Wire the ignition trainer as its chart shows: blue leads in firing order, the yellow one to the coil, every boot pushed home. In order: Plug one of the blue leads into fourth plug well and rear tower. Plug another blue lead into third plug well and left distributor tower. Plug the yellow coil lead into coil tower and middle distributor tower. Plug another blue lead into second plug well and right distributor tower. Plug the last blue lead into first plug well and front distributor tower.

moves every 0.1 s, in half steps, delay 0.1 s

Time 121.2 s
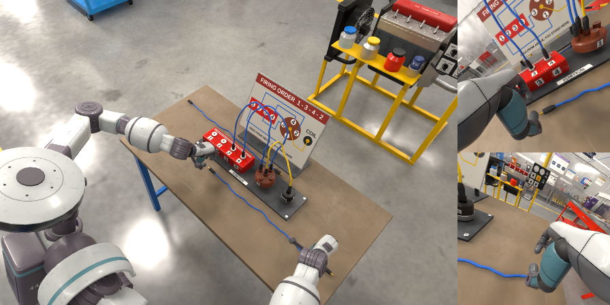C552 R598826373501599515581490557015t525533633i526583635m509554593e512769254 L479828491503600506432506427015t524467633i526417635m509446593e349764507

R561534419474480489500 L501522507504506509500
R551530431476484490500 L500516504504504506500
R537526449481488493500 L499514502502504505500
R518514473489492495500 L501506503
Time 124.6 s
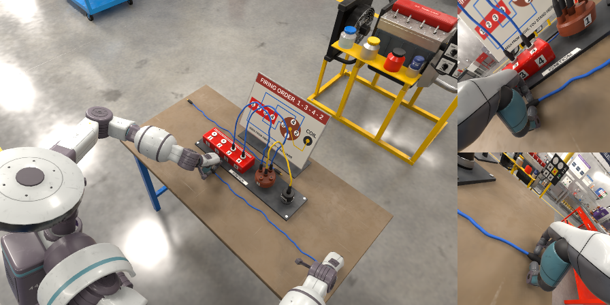C552 R606844360509600497572496569008t524538633i526577635m509554593e512771256 L484843488497600509430504429000t525456630i527425632m509446587e359770504

Rt500503500i500496501 Lt501491497i502509497m500500496
Rt500503501i500496501 Li502510497m500500496
Rt500500501i500501501 Lt501490497m500500496
Rt501503498i501497498m500500499
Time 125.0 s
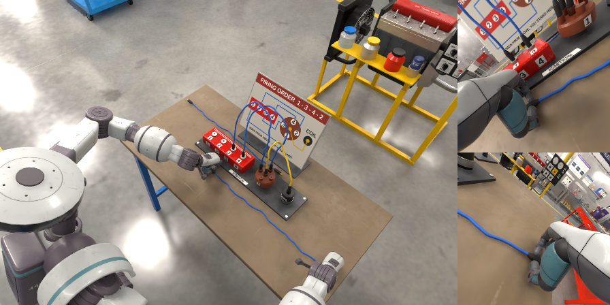C552 R606844360509600497572496569003t524540633i527573635m509554593e512771256 L484843488497600509430504429000t525456631i528426633m509446582e359770504

Rt501508496i501492496m500499496 Li501511496m500499498
Rt502512494i502488494
Ri502490496m500500496
R500508500t502512496i502489496m500500496
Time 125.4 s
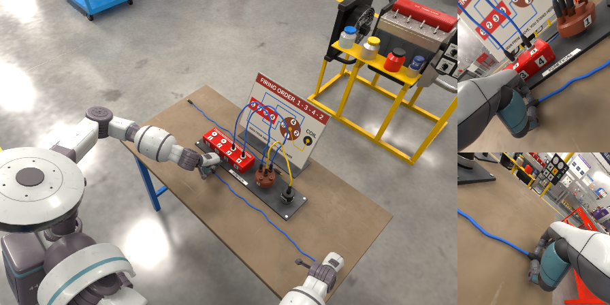C552 R606844360509600497572496569001t524542632i527572633m509554590e512771256 L484843488497600509430504429000t524456631i527426633m509445579e359770504

Rm500500496
Rm500500496
hold
Ri502489495m500500496
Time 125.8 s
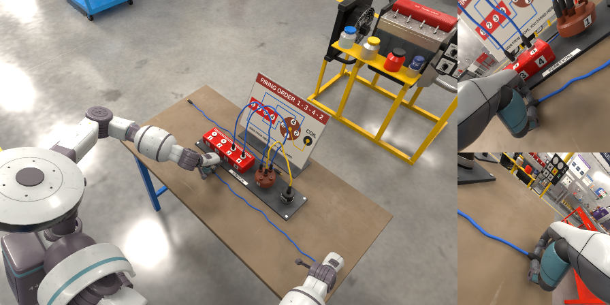C552 R606844360509600497572496569000t524542632i527572634m509554585e512771256 L484843488497600509430504429000t524456631i527426633m509445579e359770504

R500504500t502513494i502487494m500500496 L499504502t502488495i502512495m500499499
R499484502501502503500t502514493i502486493 L499484502498498499500t502486494i502513494
R496456503505504503500t502516493i503485493m500501498 L499458502497498496500i503514494
R493420505517508506500m500502498 L495426504492494485500t503485494i503515493e468474510
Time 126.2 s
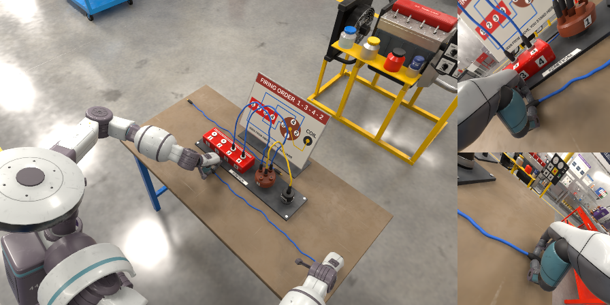C552 R606843360508600497573496569000t524542632i527571634m509554580e512771256 L484842488497600508430504429000t524456632i527426634m509444578e358770504

R487400507527514509500 L491410504486492475500e447472511
R483398512532516512500 L486406511484488469500t503485493i502515492e434476511
R478408518534516513500 L486414513482488469500e431482508
R475422528535516515500 L488430519482488469500e430488505
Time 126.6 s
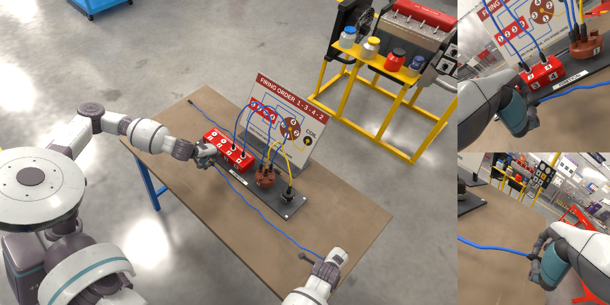C552 R604825362504599512578490561000t523543632i530571635m509556579e511764250 L483826488511599501435508425000t524455632i528427635m509444578e350765506

R475428532536518514500 L492436525481488468500e432490501
R470442536536518514500 L489446530481488468500
R466448541536518514500 L489452535482488469500
R463460546536516514500t505515493i500485491 L488462537482488469500
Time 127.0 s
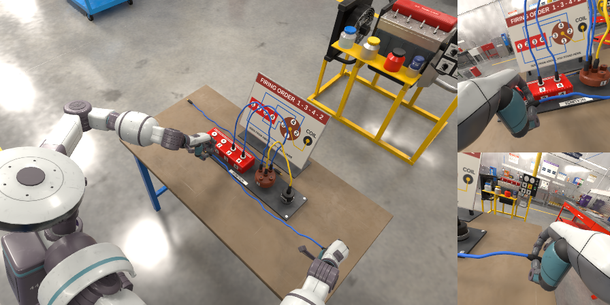C552 R599811369498594535586484548000t522543632i530571635m509556578e509760245 L482812492532594491444511418000t524455632i527427635m509444578e336763507

R461468550536516514500 L492472538483488467500
R459482553534516513500 L493484541483488467500
R458488557534518513500 L496492543483488467500
R454498564536518514500 L499498542481488468500e459516488
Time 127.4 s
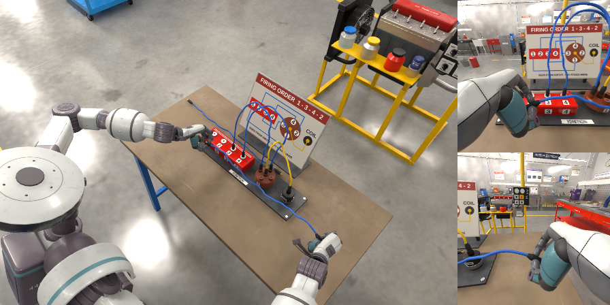C552 R591803380495582557593483534000t523543632i527571635m509556578e507761243 L481805500553583484453513413000t524455632i527427635m509444578e325764505

R451504569536516514500 L504504540481488466500e469522486
R447510574536516514500 L510506539483488467500
R446510576534518513500e478606534 L512510538483488467500
R443512577536518514500e467628546 L514510534483488467500
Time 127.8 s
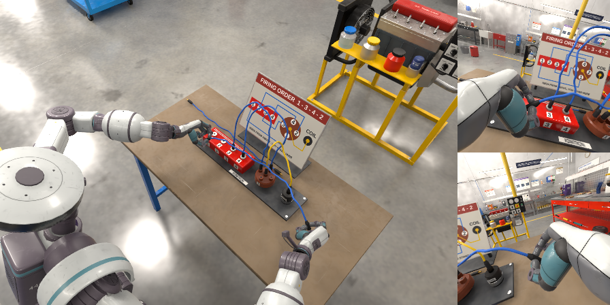C552 R581802394496566575597485519000t523543632i527571635m509556578e505772246 L482804508571567479463511408000t524455632i527427635m509444578e318768503

R445510577537518512500e457642559 L514512534483488467500
R448510575537518512500e441650571 L516508535483488467500
R453512570534518513500 L515512537481486466500
R458514564534518513500 L513512540481486466500
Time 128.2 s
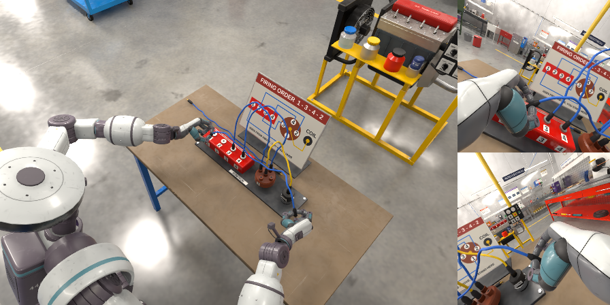C552 R571803409500546589600491504001t523543632i527571635m509556578e498798256 L486805515585547478472506404000t524455632i527427635m509444578e317778499

R462516561532518512500 L510516546484488469500
R465520572523514507500 L518518570490492479500e525554477
R471518584512506504500 L530520587495494488500e542524497
R487520574 L543518583
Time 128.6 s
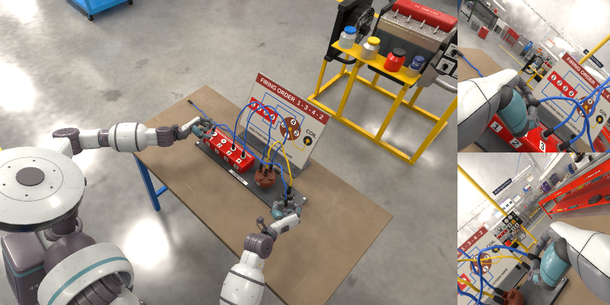C552 R563804422508527596600500492001t524543632i527571635m509556578e483823274 L489807525594528481480500402000t524455632i527427635m509444578e319792493

R502520548 L548520556
R508514520 L536510525
R502502505
hold
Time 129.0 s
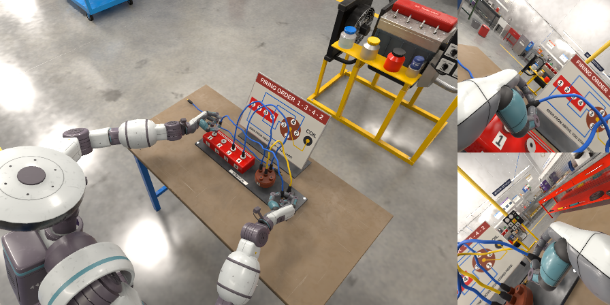C552 R563808433508526596600500492001t524543632i527571635m509556578e481829286 L497810537595525481481500402000t524455632i527427635m509444578e329793494

hold
R500502500500502500500t505515493
hold
hold
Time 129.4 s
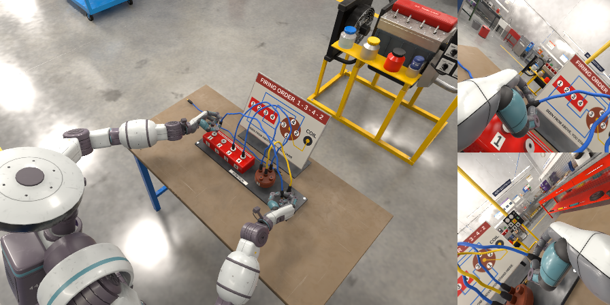C552 R562807433508526596600500491001t524543632i527571635m509556578e481829286 L497810537595526482481500402000t524455632i527427635m509444578e330793494

hold
hold
Lt504485493
hold
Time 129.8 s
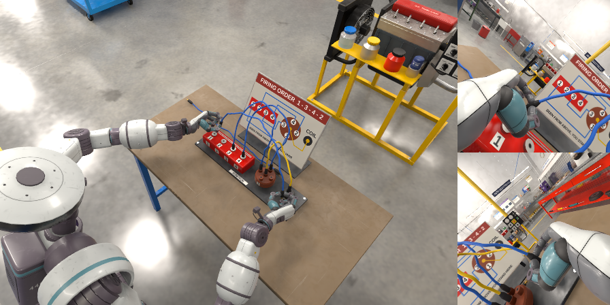C552 R562807433509526596600500491001t525542632i527571635m509556578e480829286 L497810537595526482481500402000t524455632i527427635m509444578e330793494

hold
hold
hold
hold
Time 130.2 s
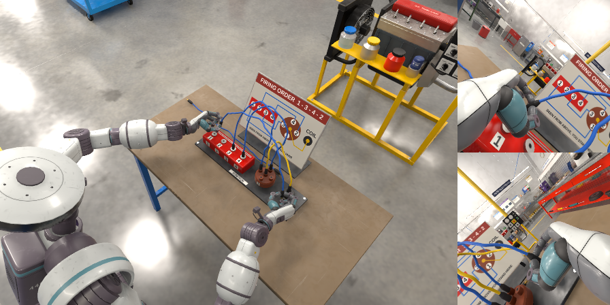C552 R562807433509526596600500491001t525542632i527571635m509556578e480829286 L497810537595526482481500402000t524455632i527427635m509444578e330793494

hold
hold
hold
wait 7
R479500510 L499502488
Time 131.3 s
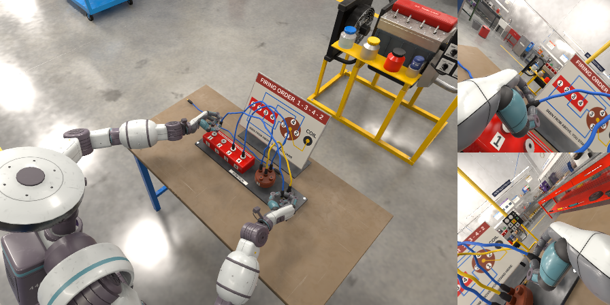C552 R562807433509526596600500491001t525542632i527571635m509556578e480829286 L497810537595526482481500402000t524455632i527427635m509444578e330793494

R460502522t503515494i503484491e484514514 L498502477
R451506540498498499500e480520530 L497504467
R458504551e484520545 L498504465501500503500
R474510561e489518557 L503510463
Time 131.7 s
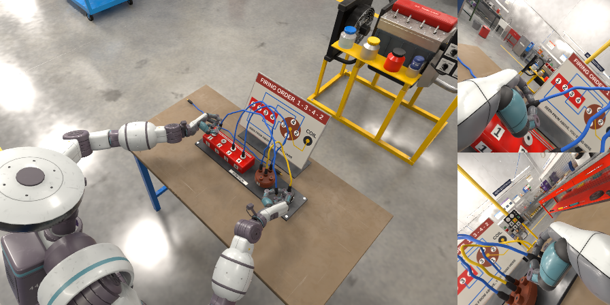C552 R555808438508526596600500492001t525542633i530571635m509556578e478832289 L497810533595526482481500402000t524455632i527427635m509444578e329795493

R484512566499500502500 L507512463
R495512567497500501500 L511514465t504486494i503515491
R500510567 L513514466499502502500
R504512567 L515514470
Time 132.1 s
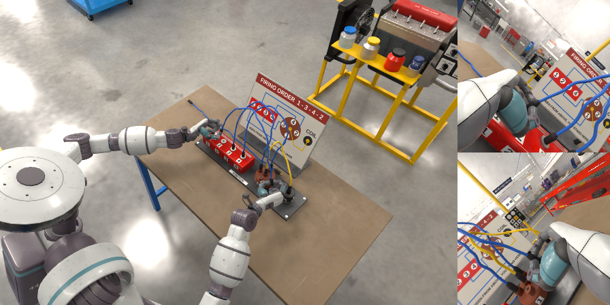C552 R553810451508528596600500492001t525542633i530571635m509556578e476835301 L498813525594527482481500402000t525455632i528427634m509444578e329798491

R508512564e504498563 L520514474e518510496
R509514558498500499500e506496555 L522516480501500503500
R507512548 L520510488
R503508529497500501500 L511504492
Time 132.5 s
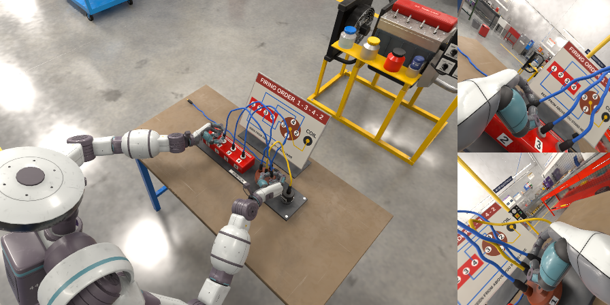C552 R554813464508528596600500492001t525542633i530571635m509556578e477835314 L502816521594529481481500402000t525456632i529427634m509444578e332800490

R502502510
R500498500
hold
hold
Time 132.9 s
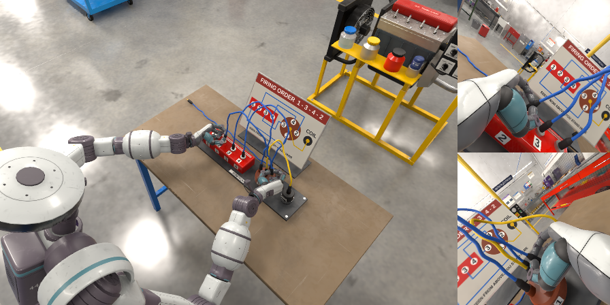C552 R554814466508529595600500492001t525542633i530571635m509556578e477834318 L503816520594529481481500402000t525456632i529427634m509444578e333800490

hold
hold
Rt505515494i500484490
L500500500
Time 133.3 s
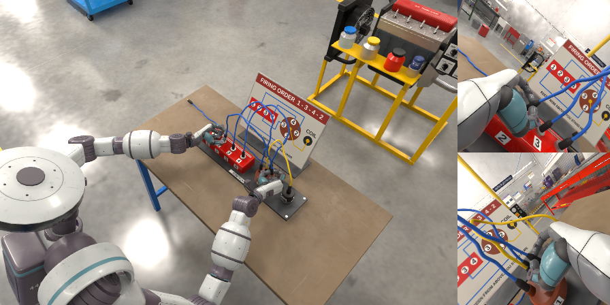C552 R554814466508529595600500492001t525542633i530571635m509556578e477834318 L503816520594529481481500402000t525456632i529427634m509444578e333800490

hold
hold
hold
Lt505485494
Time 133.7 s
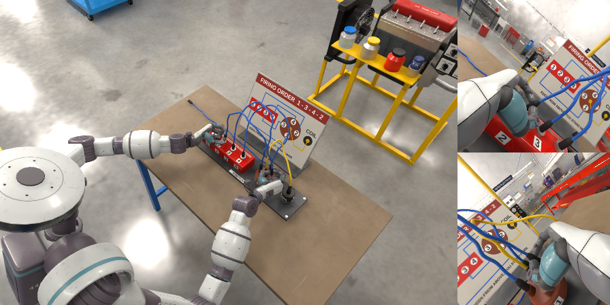C552 R554814466508529595600500492001t526542633i530571635m509556578e477834318 L503816520594529481481500402000t525456632i529427634m509444578e333800490

hold
hold
hold
hold
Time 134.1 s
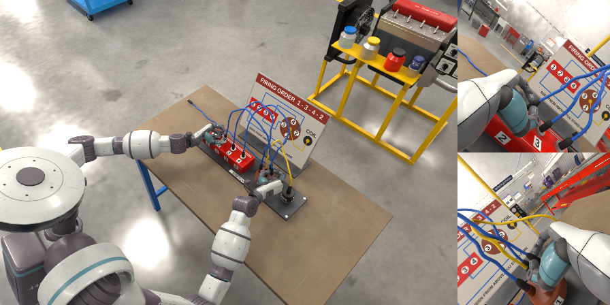C552 R554814466508529595600500492001t526542633i530571635m509556578e477834318 L503816520594529481481500402000t526456633i529427634m509444578e333800490

hold
hold
hold
hold
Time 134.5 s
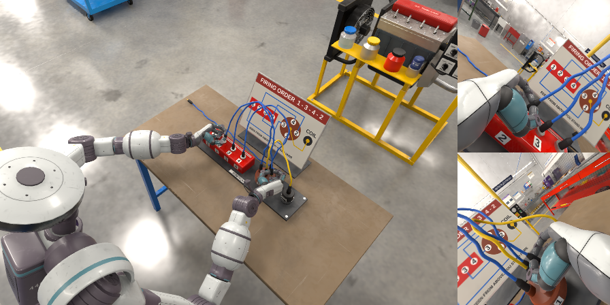C552 R554814466508529595600500492001t526542633i530571635m509556578e477834318 L503816520594529481481500402000t527456633i529427634m509444578e333800490

hold
hold
hold
hold
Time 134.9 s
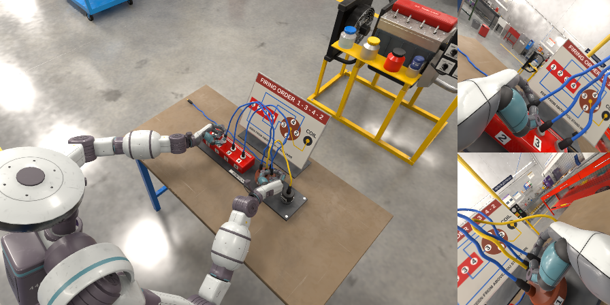C552 R554814466508529595600500492001t526542633i530571635m509556578e477834318 L503816520594529481481500402000t527456633i529427634m509444578e333800490

hold
hold
R499504497 L497504501
R497508496 L497508501
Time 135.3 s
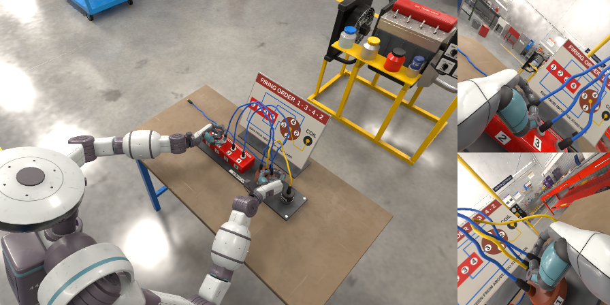C552 R554814466508529595600500492001t526542633i530571635m509556578e477834318 L503816520594529481481500402000t527456633i529427634m509444578e333800490

R499510497500502500500 L497510501
R500506500 L500506500
R502506501t505516493 L501506503
R502506501 L502506501
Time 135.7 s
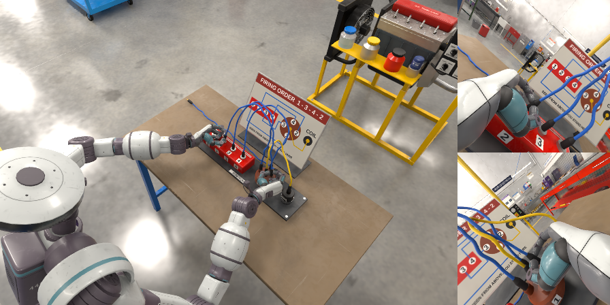C552 R554815466508529595600500491001t526542633i530571635m509556578e476835318 L502818520594529482481500402000t527456633i529427634m509444578e333801489

R499506502 L502506496
R495504502 L501506494
hold
R500504500 L503506499500500500500
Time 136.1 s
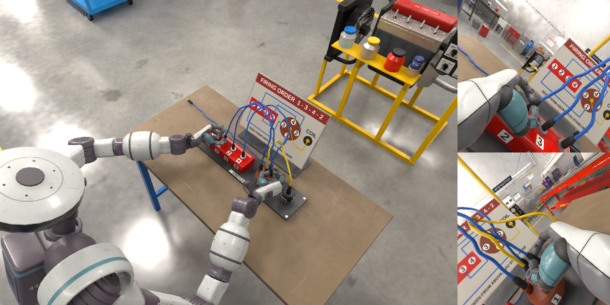C552 R554816466509529595600500491001t527542633i530571635m509556578e475835318 L502818520594529482481500402000t527456633i530427634m509444578e333801489

R503506499497500501500 L502508501501500507500
R504508497493500501500 L499510502503500515500
R504508497487500503500 L496510503504500522500
R502508496484500501500 L495510504504500527500
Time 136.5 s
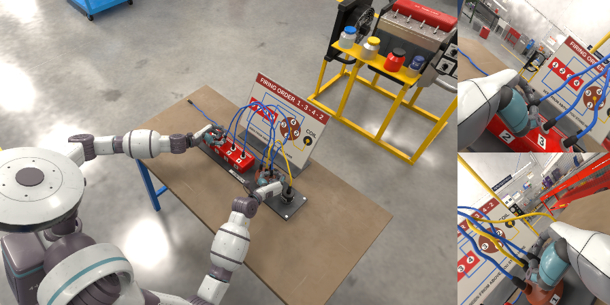C552 R554816465508532594600500491001t527542633i530571635m509556578e476835318 L502819520592535482481501402000t528456633i530427634m509444578e333799491

R502504496486500502500 L497508505504500527500
R502506496488500501500e522486491 L495508504503500521500
hold
hold
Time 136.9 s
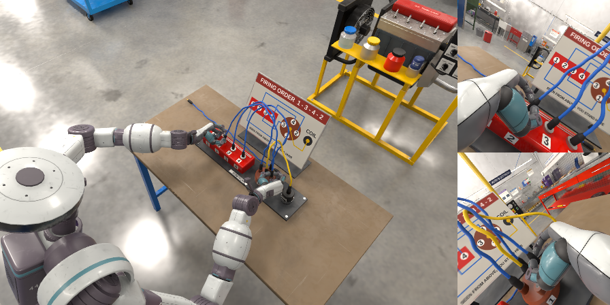C552 R555817465508540591600500491001t528542633i530571635m509556578e480832317 L502819521586549484481501402000t529456633i530427634m509444578e335789497

hold
hold
hold
hold
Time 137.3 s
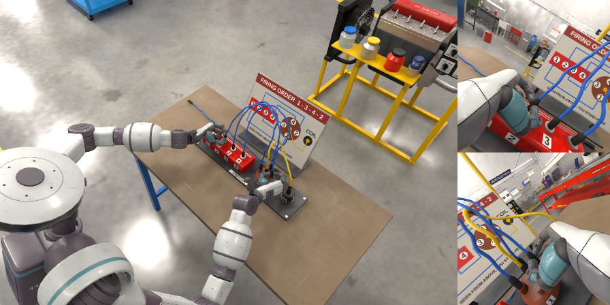C552 R555817465508540591600500491001t528542633i530571635m509556578e481832317 L502819521585549483481500402000t529456633i530427634m509444578e335788497

hold
hold
L491510500
L485510499t500485492
L487514500e488496501
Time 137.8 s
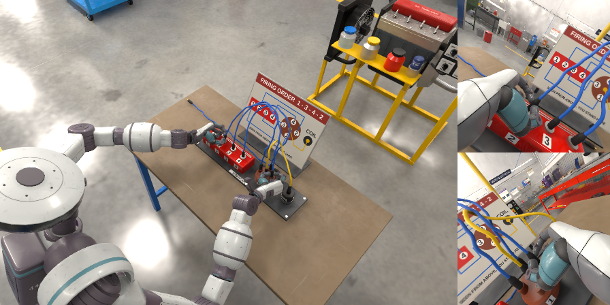C552 R555817465508540591600500491001t528542633i530571635m509556578e481832317 L501819521585549483481500402000t529456633i530427634m509444578e335788497

L491514500
L496510500
hold
hold
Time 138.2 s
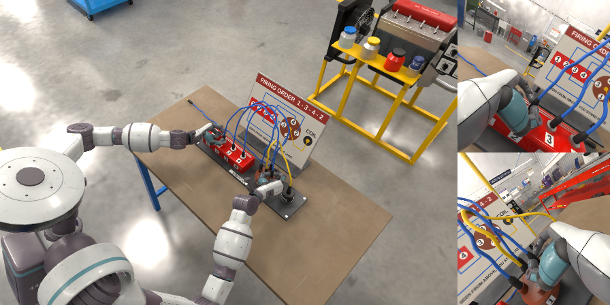C552 R555817465508540591600500491001t528542633i530571635m509556578e481832317 L500820521585549483481500402000t529456633i530426635m509444578e334788497

Rt501516493
hold
hold
hold
